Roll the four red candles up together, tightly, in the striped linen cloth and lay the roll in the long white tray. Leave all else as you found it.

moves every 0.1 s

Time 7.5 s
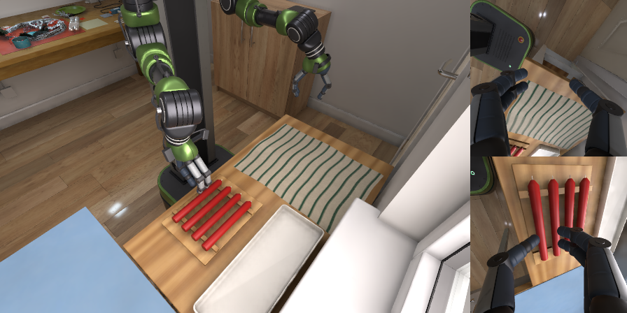C546 R476636352527593475569463438027t500477646i512522646m488522646e439576434 L571629451500600500595500470066t500542645i512460646m488460646e503572526

hold
R498510500502500502500
R497520498504500505500
R497528498506500507500
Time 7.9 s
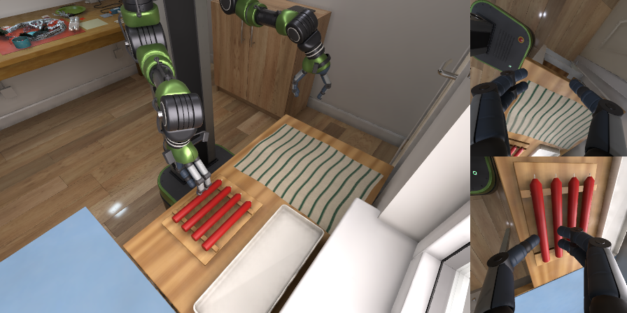C546 R476639352525594477570466437027t500477646i512522646m488522646e439576433 L571629451500600500595500470066t500542645i512460646m488460646e503572526

R498530498507500508500
R499527499505500506500
R499521499503500504500t500504500i500497500m500497500 L500500501
R500513500t500505500i500496500m500496500
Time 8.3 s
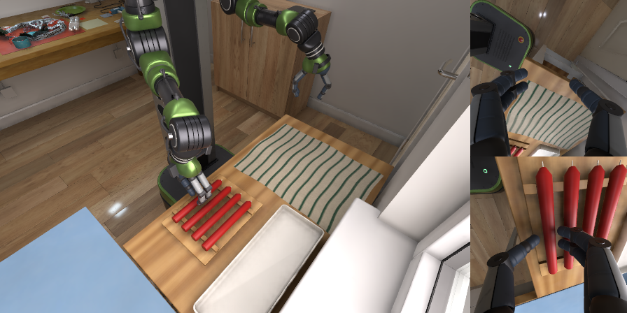C546 R475649352518597484572475435027t500478645i512521646m488521646e442576427 L571629451500600501595500470066t500542645i512460646m488460646e503572526

Rt500505500i500496500m500496500
Rt500504500i500501500m500499500
Rt500501500i500499500m500499500
Rt500503498i500496499m500496499
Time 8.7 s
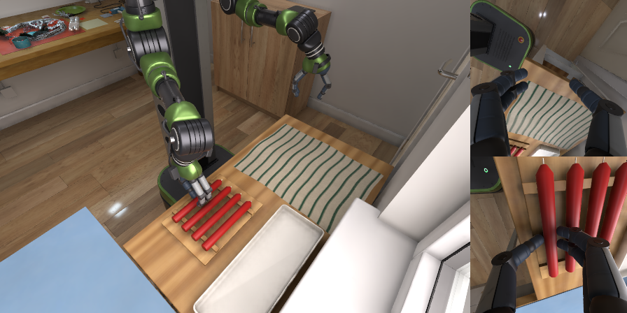C546 R475650351518597484572476435019t500484645i512520646m488520646e442576426 L571629451500600500595500470066t500542645i512460646m488460646e503572526

R499501501t500506497i500492498m500493498
Rt500507497m500492498
R499498502500500499500t500507498i500492498m500492498
R501485502497500496500t500507498
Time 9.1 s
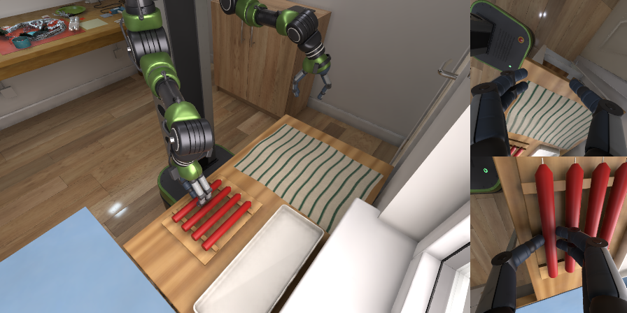C546 R475650352518597484572475435016t500485644i512518646m488518646e442576426 L571629451500600501595500470066t500542645i512460646m488460646e503572526

R507471504495500493500
R527467511493501492500t500508497
R549473520493501492500
R567484527495502495500
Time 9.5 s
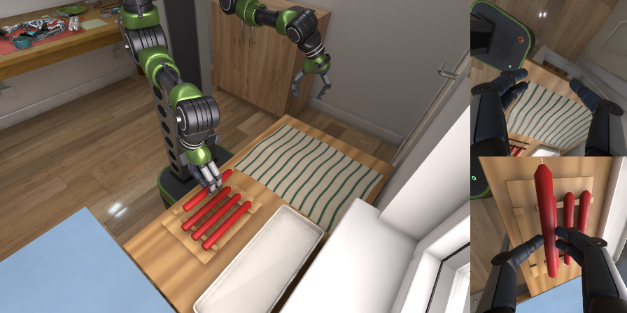C546 R486640355526593476569464437015t500485644i512517646m488517646e439576431 L571629451500600500595500470066t500542645i512460646m488460646e503572526

R576493530498502497500
R580498531
R580500532500502499500
R580501533
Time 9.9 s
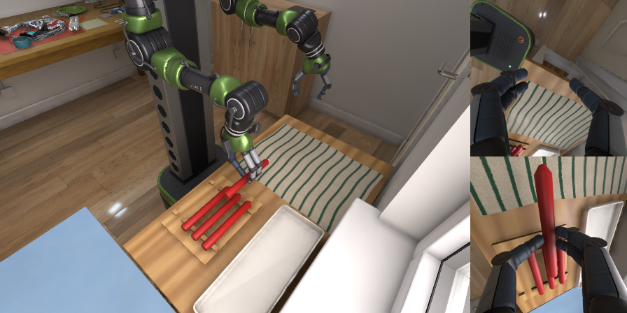C546 R514639364526593473567463436015t500485644i512517646m488517646e443576424 L571629451500600501595500470066t500542645i512460646m488460646e503572526

R580501533501502499500
R580501533501502499500
R579501532
R575502530
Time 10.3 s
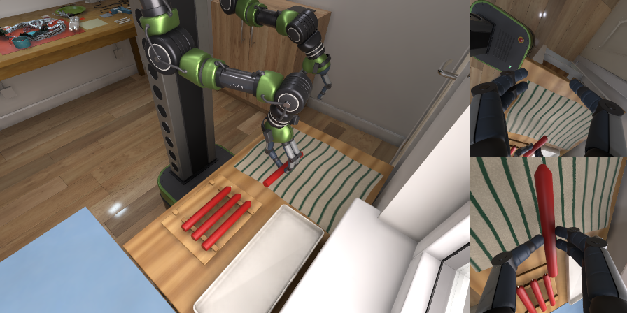C546 R541640374526593473566463434015t500485644i512517646m488517646e459574416 L571629451500600501595500470066t500542645i512460646m488460646e503572526

R569503528
R557504523
R543503518
R525501511
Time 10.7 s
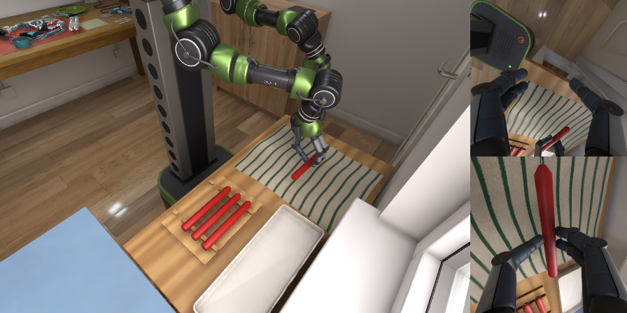C546 R561642381526593473566463434015t500485644i512517646m488517646e476569412 L571629451500600500595500470066t500542645i512460646m488460646e503572526

hold
hold
hold
hold
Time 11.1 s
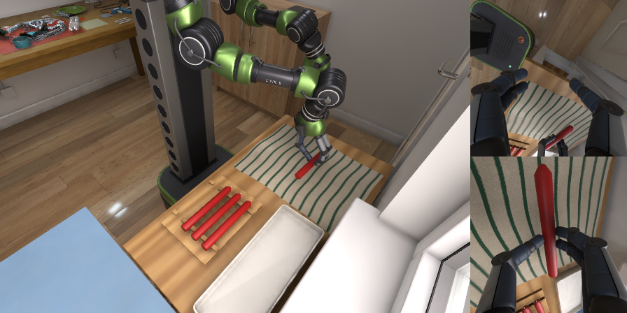C546 R563642381526593473565463434015t500485644i512517646m488517646e479568412 L571629451500600500595500470066t500542645i512460646m488460646e503572526

hold
hold
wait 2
R500511498504501505500
R501522497509501509500
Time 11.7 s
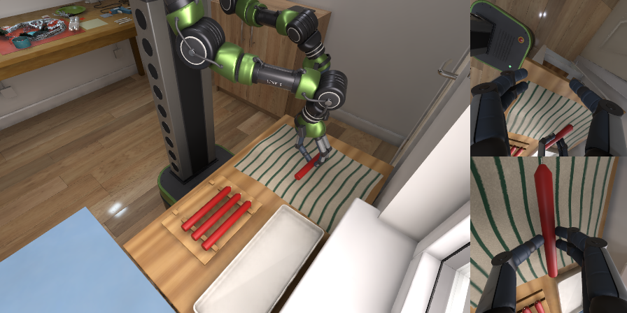C546 R563644381524594476566466433015t500485644i512517646m488517646e480568411 L571629451500600500595500470066t500542645i512460646m488460646e503572526

R502526497510501510500
R501523499508500509500t500506498i500494498m500495498
R500514500505500505500t500502499i500498499m500498499
Rt500499500i500501500m500501500
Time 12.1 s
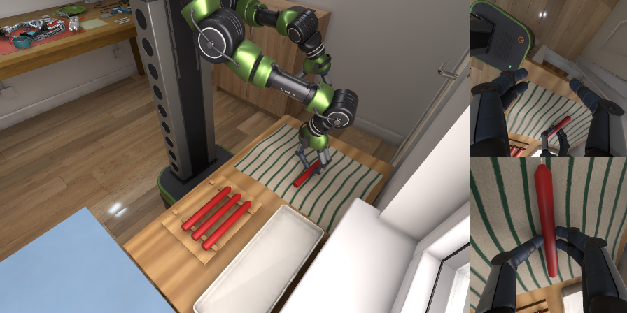C546 R563651381515598485568479430016t500484644i512518646m488518646e492560406 L571629451500600501595500470066t500542645i512460646m488460646e503572526

Rt500498500i500502500m500502500
Rt500497500i500503500m500503500
Ri500503500m500503500
Rt500497500i500502500m500502500
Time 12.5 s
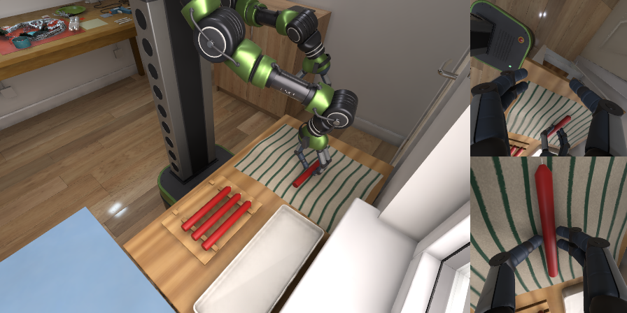C546 R563651381515598485568479430022t500481644i512521646m488521646e492560405 L571629451500600500595500470066t500542645i512460646m488460646e503572526

Rt500497501
R499497500t500497501i500501500m500501500
R497485500496500496500t500497501
R491472499493500493500
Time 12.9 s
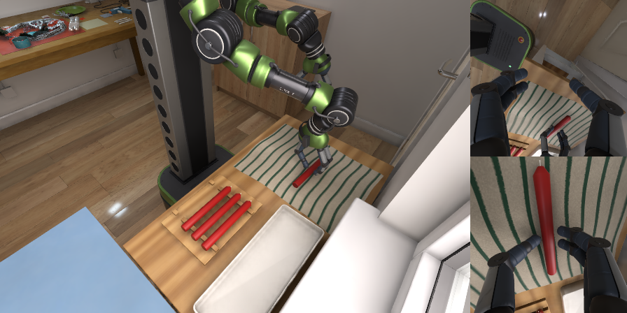C546 R563649380517597483568476431027t500478645i512522646m488522646e491561406 L571629451500600500595500470066t500542645i512460646m488460646e503572526

R473467492491500490500
R454470483491499490500
R437480473493499493500
R428489467
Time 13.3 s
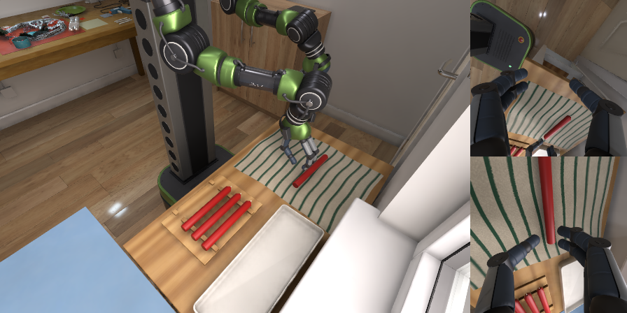C546 R548640375527593474566463434027t500477645i512522646m488522646e469572413 L571629452500600500595500470066t500542645i512460646m488460646e503572526

R425495464499499499500
R424498463500498500500
R424498464
R424499464499498501500
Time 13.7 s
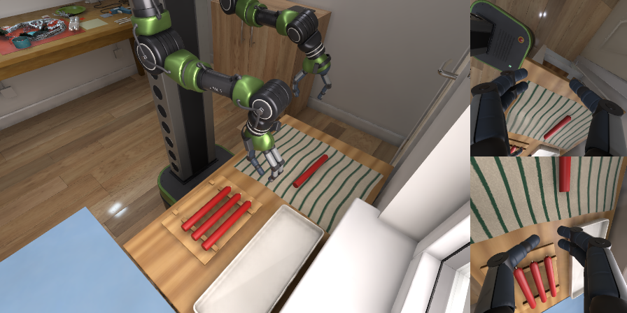C546 R521639363528593475566462435027t500477645i512522646m488522646e451576418 L571629451500600500595500470066t500542645i512460646m488460646e503572526

R424499464
R425499465499499501500
R429499466499499501500
R435499469499499501500
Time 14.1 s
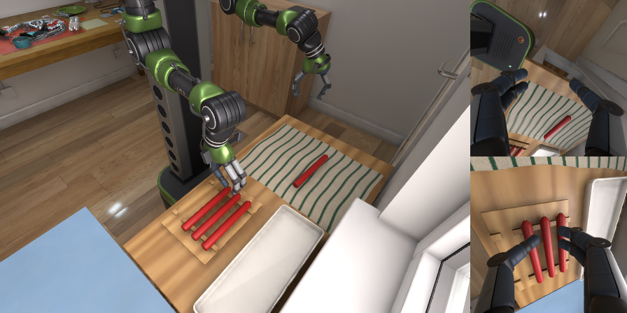C546 R496638352528593475568462437027t500477645i512522646m488522646e443576424 L571629451500600500595500470066t500542645i512460646m488460646e503572526

R445499474499499501500
R457499480
R474499488
hold
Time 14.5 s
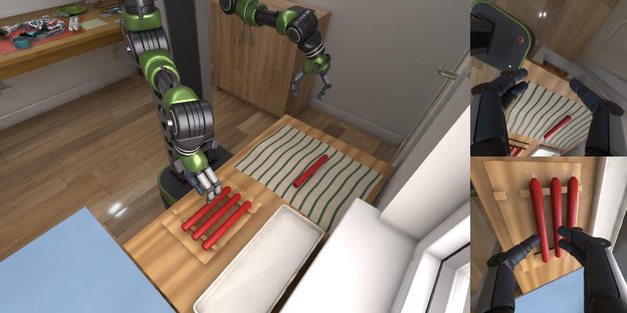C546 R482638346528593475568462438027t500477645i512522646m488522646e442576427 L571629451500600500595500470066t500542645i512460646m488460646e503572526

R496500499
R499500500500500500500
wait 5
R500499501
hold
hold
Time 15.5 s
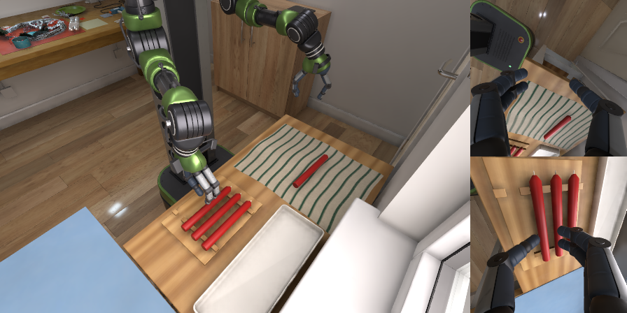C546 R482638346528593475569462438027t500477645i512522646m488522646e442576427 L571629451500600500595500470066t500542645i512460646m488460646e503572526

R500507501502499504500
R501516500505499507500
R501523500507499509500
R501525499507500508500
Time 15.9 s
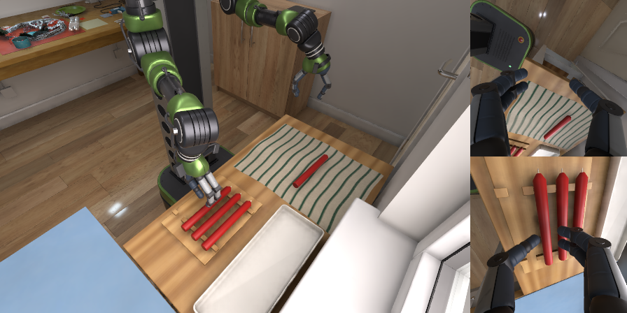C546 R482643346522595480571470437027t500477645i512522646m488522646e444576423 L571629451500600500595500470066t500542645i512460646m488460646e503572526

R501522500505500506500
R501517500t500504500i500496500m500496500
R500510500t500505500i500495500
Rt500505500m500495500
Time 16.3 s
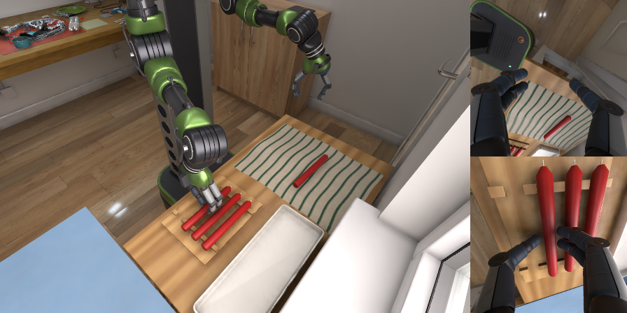C546 R483650345517597484573476435022t500480645i512520646m488520646e446576418 L571629451500600501595500470066t500542645i512460646m488460646e503572526

R499501501t500505500i500495500m500495500
Rt500501500i500499500m500499500
Rt500503499i500497499m500497499
Rt500506497i500494498m500494498
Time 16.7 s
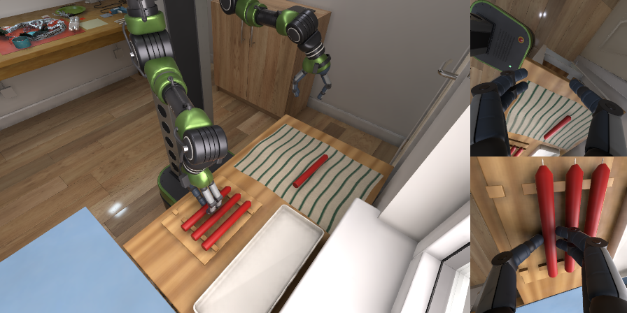C546 R483650345518597484573476435017t500484645i512518647m488518647e446576418 L571629451500600501595500470066t500542645i512460646m488460646e503572526

Rt500509496i500492497m500492497
R499498501499500499500
R500486502497500497500t500508497i500491497m500491497
R505473504495500494500
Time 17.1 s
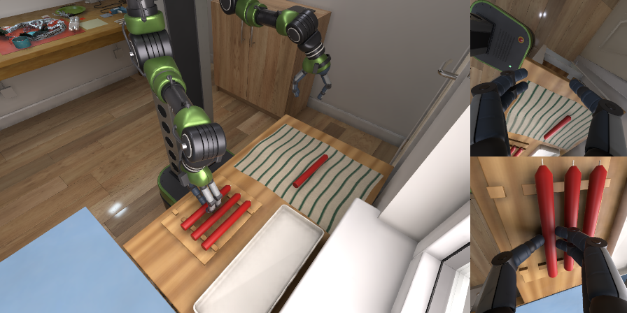C546 R483648346519596482572474436015t500485644i512517646m488517646e445576419 L571629451500600501595500470066t500542645i512460646m488460646e503572526

R522467514493500492500
R540471526493501491500
R555482537495502494500
R563492542
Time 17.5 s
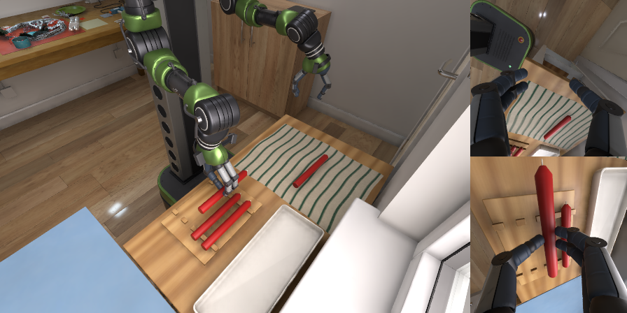C546 R497639354526593474569463437015t500485644i512517646m488517646e442576425 L571629451500600500595500470066t500542645i512460646m488460646e503572526

R567499543500502498500
R568501544500502499500
R568501544501502499500
R568501545501502499500
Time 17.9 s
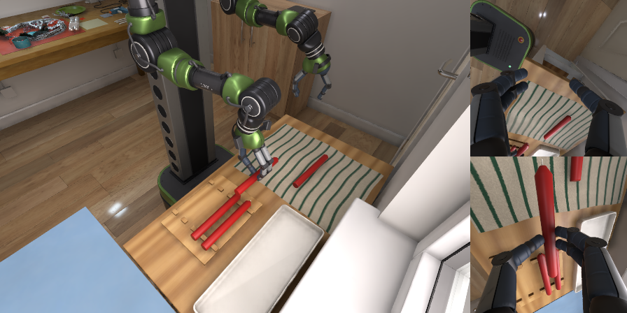C546 R521639367526593473567463436015t500485644i512517646m488517646e446576421 L571629451500600501595500470066t500542645i512460646m488460646e503572526

R568502545501502499500
R567502544
R563503542
R557504538
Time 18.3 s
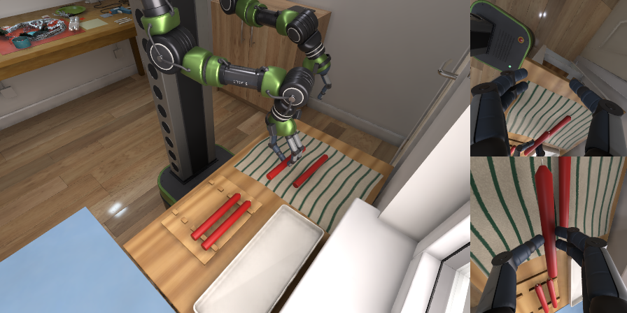C546 R544640381526593473566463435015t500485644i512517646m488517646e459574417 L571629451500600501595500470066t500542645i512460646m488460646e503572526

R546504531
R535503524
R521502514
hold
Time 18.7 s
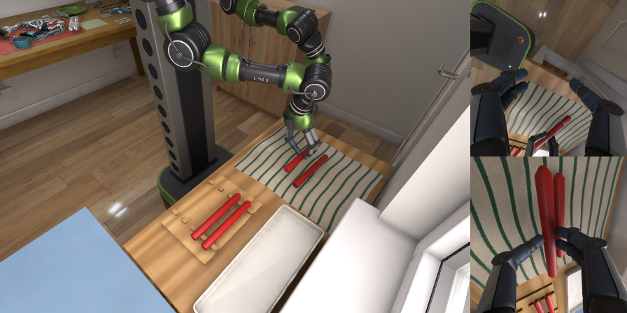C546 R556642388526593473566463435015t500485644i512517646m488517646e470572416 L571629451500600500595500470066t500542645i512460646m488460646e503572526

hold
hold
hold
hold
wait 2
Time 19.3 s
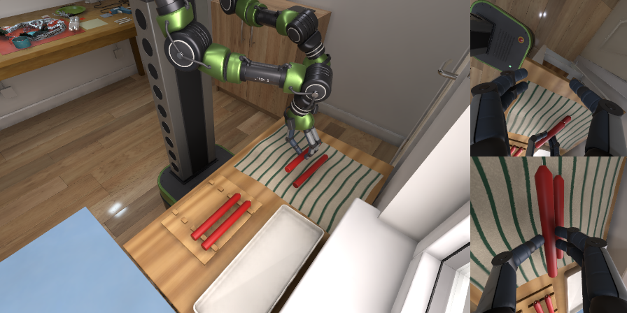C546 R556642388526593473566463434015t500485644i512517646m488517646e471571416 L571629451500600500595500470066t500542645i512460646m488460646e503572526

hold
R499511498504501505500
R500521496509501509500
R501526496510501511500
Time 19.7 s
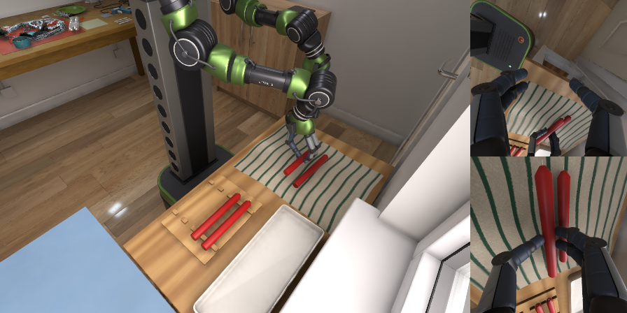C546 R556646387520596479567471432015t500485644i512517646m488517646e475570414 L571629451500600500595500470066t500542645i512460646m488460646e503572526

R501522498508501509500t500505498i500493498m500494498
R500514500505501505500t500502499i500498499m500498499
Rt500499500i500501500m500501500
Rt500498500i500503500m500502500
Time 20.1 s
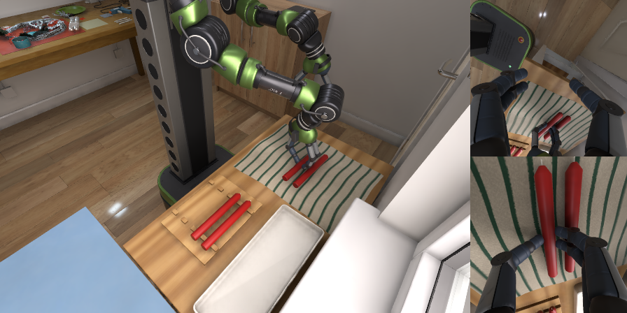C546 R556651387514598485568479430017t500484644i512518646m488518646e482566410 L571629451500600500595500470066t500542645i512460646m488460646e503572526

Rt500497500i500504500m500504500
hold
R499500500t500497500i500502500m500502500
Rt500497500m500501500
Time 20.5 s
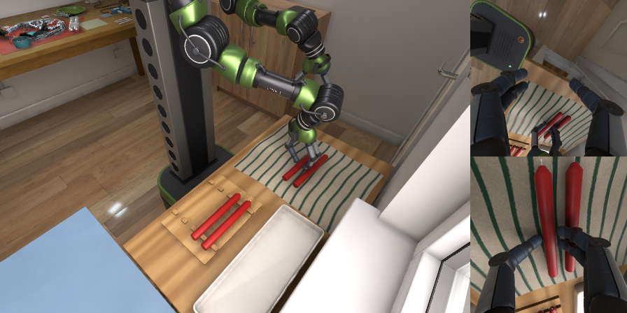C546 R556651387514598485568479430024t500480644i512521646m488521646e483566410 L571629451500600500595500470066t500542645i512460646m488460646e503572526

R499497500t500497501
R497485500497500497500m500501500
R493473499493499493500t500498501
R478467490491499490500
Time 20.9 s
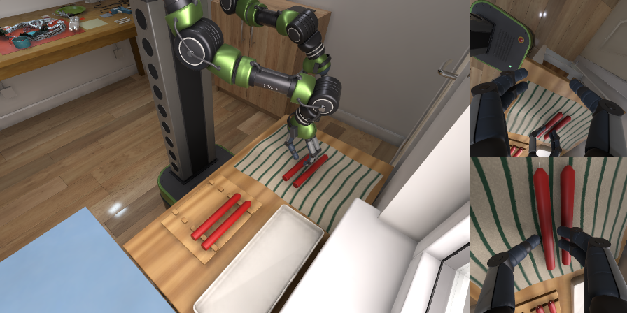C546 R555646387519596480567473431027t500478645i512521646m488522646e478568412 L571629451500600500595500470066t500542645i512460646m488460646e503572526

R463470477491499490500
R449479464493499493500
R441489456
R438496452498499499500
